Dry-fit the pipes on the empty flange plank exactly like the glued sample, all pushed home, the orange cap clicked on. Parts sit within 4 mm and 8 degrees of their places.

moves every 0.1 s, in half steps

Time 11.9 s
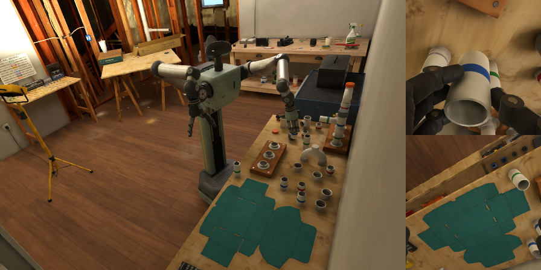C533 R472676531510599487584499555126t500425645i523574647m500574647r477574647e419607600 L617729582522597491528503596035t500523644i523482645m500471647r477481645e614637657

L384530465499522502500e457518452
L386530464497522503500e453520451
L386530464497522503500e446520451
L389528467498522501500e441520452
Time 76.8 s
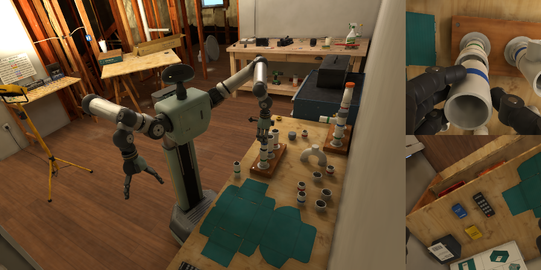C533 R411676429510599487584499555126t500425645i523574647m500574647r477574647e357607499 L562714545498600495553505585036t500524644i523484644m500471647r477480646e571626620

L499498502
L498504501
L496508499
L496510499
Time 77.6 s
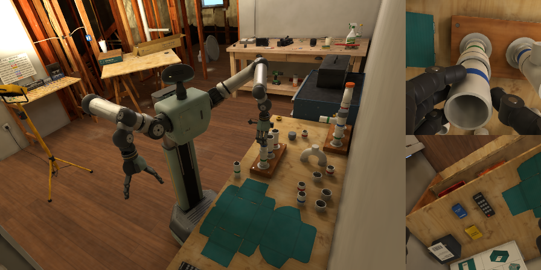C533 R411676429510599487584499555126t500425645i523574647m500574647r477574647e357607499 L562717545498600495553505585036t500524644i523484644m500471647r477480646e572628619

L499510502
L499510502
L499510502
L501510502
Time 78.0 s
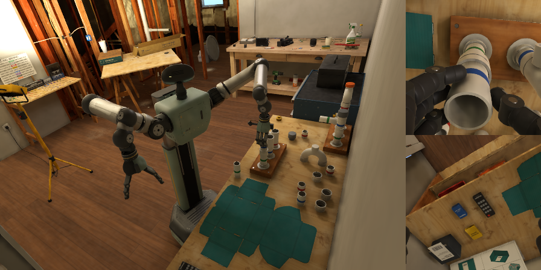C533 R411676429510599487584499555126t500425645i523574647m500574647r477574647e357607499 L561720545498600495553505585036t500524644i523484644m500471647r477480646e572629619

L501510502
L499508502
hold
Lt500485495i500501500m500521494
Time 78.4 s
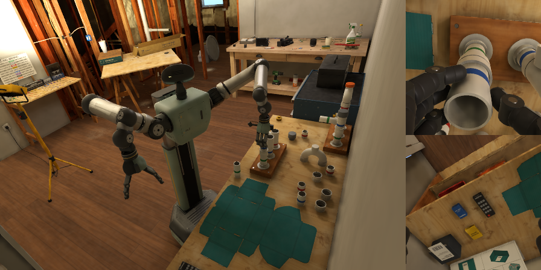C533 R411676429510599487584499555126t500425645i523574647m500574647r477574647e357607499 L561721544498600495553505584036t500524644i523484644m500471647r477480646e573629619

Lt500482494i500502499m500522493r500508497
Lt500480493i500504499m500523493r500509497
Lt500490497i500502500m500512497r500505499
Lt500501500i500499500m500500501r500499500
Lm500499500
Lt500501500i500498500m500499500r500499500
Li500498500r500499500
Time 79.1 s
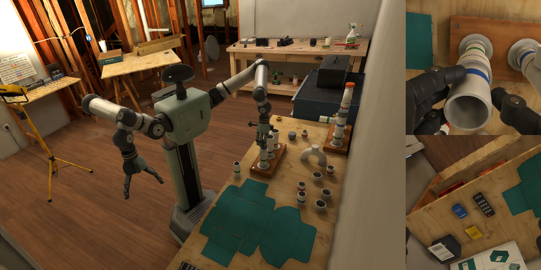C533 R411676429510599487584499555126t500425645i523574647m500574647r477574647e357607499 L561721544498600495553505585039t500526644i523484644m500469647r477479646e573630619

Lt500501500i500497500m500499500r500499500
Lt500505500i500493501m500495500r500494500
Lt500508500i500488501m500494499r500489500
Li500488502m500496500r500490501
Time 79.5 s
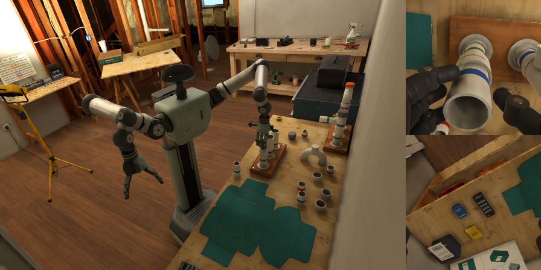C533 R411676429510599487584499555126t500425645i523574647m500574647r477574647e357607499 L561721544498600495553505585049t500530644i523476645m500464647r477472646e573630619

Lt500504501m500500499r500494501
Li500495501m500502500r500499501
Lm500503500
L501486502t500504500i500494500m500498500r500496500
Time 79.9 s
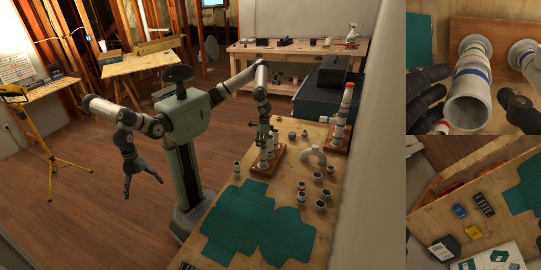C533 R411676429510599487584499555126t500425645i523574647m500574647r477574647e357607499 L561721545498600495553505585050t500533645i523469646m500466647r477469647e573630619

L501464502500502500500t500505500i500494500m500497500r500495500
L513446488498508499500t500503500i500496500m500498500r500496500e485474500
L536440467495514495500t500504500i500496500m500497500r500496500e483468484
L556468449494522493500t500503500m500499500e490480465
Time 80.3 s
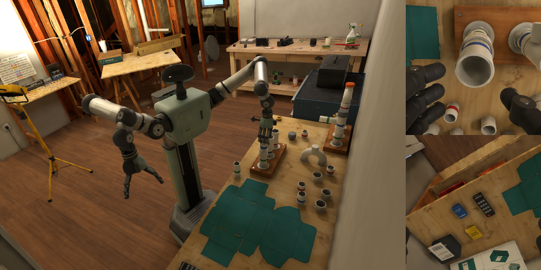C533 R411676429510599487584499555126t500425645i523574647m500574647r477574647e357607499 L567710540500600492560506580057t500537645i523464646m500463647r477464647e570625618

L571520436493530491500
L578558430493532490500
L578572430491530490500e522548440
L576576432491528490500e527566442
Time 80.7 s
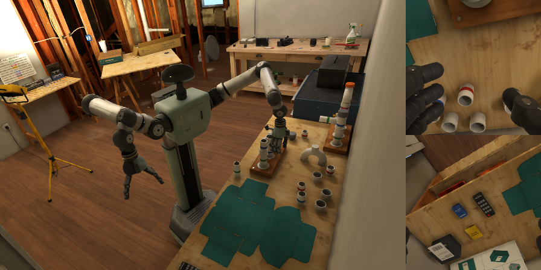C533 R411676429510599487584499555126t500425645i523574647m500574647r477574647e357607499 L584723524504599488577505564059t500539645i523462646m500462647r477462647e573630606

L574576437491528492500e523570441
L569576435491530490500e517570443
L565576429491530490500e508566435
L555576424491530490500e499556430
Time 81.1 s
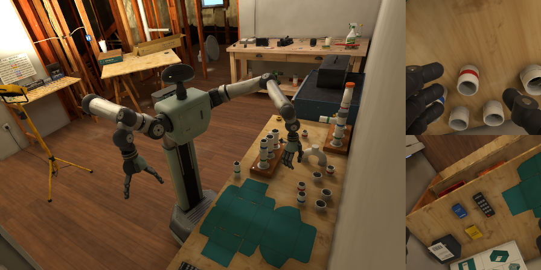C533 R411676429510599487584499555126t500425645i523574647m500574647r477574647e357607499 L597737511506598482588503548059t500539645i523462646m500462647r477462647e576644593

L542574421491526490500e491554424
L527562428491520492500
L513546442492516494500
L503526466495510495500e493534469
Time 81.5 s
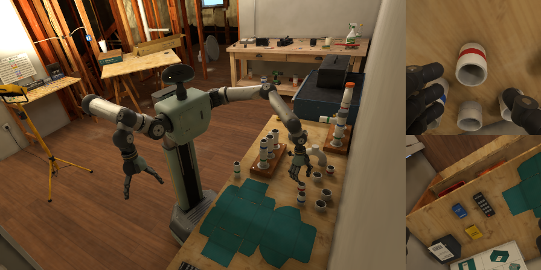C533 R411676429510599487584499555126t500425645i523574647m500574647r477574647e357607499 L605751495508597476595500532059t500539645i523462646m500462647r477462647e574653579

L499512488e498524486
hold
hold
hold
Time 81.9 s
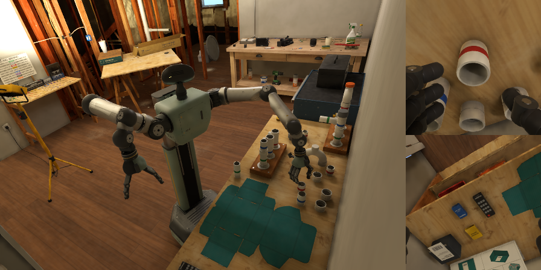C533 R411676429510599487584499555126t500425645i523574647m500574647r477574647e357607499 L605752494508596475595500531059t500539645i523462646m500462647r477462647e574656578

L501520502
L499544502t500498500i500501500m500502500r500502500
L499556504m500501500r500501500
L499548504t500493499i500503500m500504500r500504500
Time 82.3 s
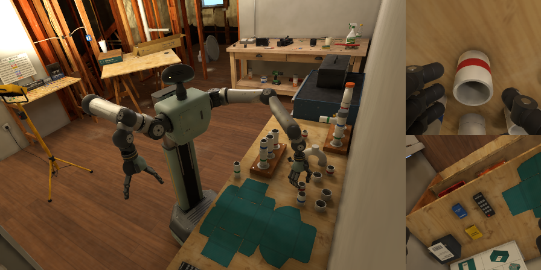C533 R411676429510599487584499555126t500425645i523574647m500574647r477574647e357607499 L605761494508597475595500531057t500538645i523463646m500463647r477463647e574661577

L499530504t500497500m500503500r500503500
Lt500495500i500506500m500506500r500506500
Lt500494500i500508500m500508500r500508500
Lt500490500i500510500m500510500r500510500
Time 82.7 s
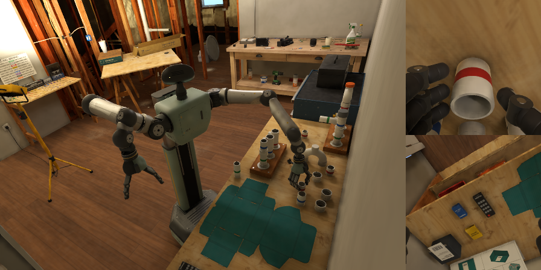C533 R411676429510599487584499555126t500425645i523574647m500574647r477574647e357607499 L604764494509596475595500531045t500532645i523469646m500470647r477470647e574663577

Lt500488500i500512500m500511500r500512500
Lt500488500i500511500m500511500r500511500
Lt500495498i500501499m500504498r500502499
Lt500486495i500502499m500510497r500503498
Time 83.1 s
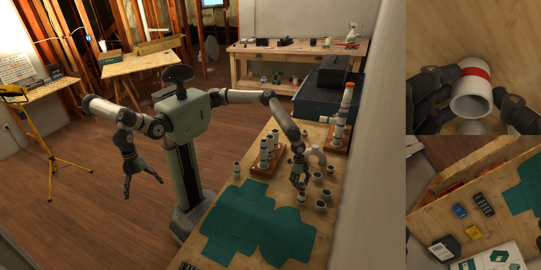C533 R411676429510599487584499555126t500425645i523574647m500574647r477574647e357607499 L605763494508596475595500531037t500527645i523478646m500472648r477479647e574663577

Lt500478490i500506497m500516494r500507496
Lt500478491m500517495r500508497
Lt500477491i500509498m500522494r500511497
Li500506499m500524493r500512497
